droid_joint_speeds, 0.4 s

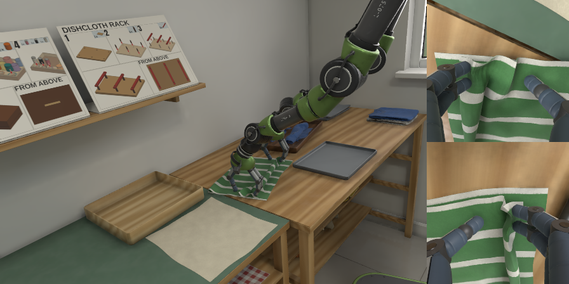R joints -7 14 51 -13 -27 -162, 567 -168 24, -2 0 -100, -100 3 2, 36, tips 0 -27 145, 12 26 146, -12 26 147. L joints -12 21 40 -19 -24 -153, 592 130 24, -2 0 -100, 100 0 -2, 67, tips 0 43 145, 12 -42 147, -12 -41 147. Torso joints 842. Base. Camera 140 1135 635, 46 -82 -35, -89 -45 -12

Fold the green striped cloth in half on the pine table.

[0.00, 0.02, -0.04, -0.01, 0.02, 0.00, 0.71, 0.000, 0.000, 0.000, 0.000, 0.000, 0.000, 0.000, 0.000, 0.000, 0.00, 0.02, -0.05, -0.02, 0.03, 0.02, 0.46, 0.000, 0.000, 0.000, 0.000, 0.000, 0.000, 0.000, 0.000, 0.000, 0.000, 0.000, 0.000, 0.000]
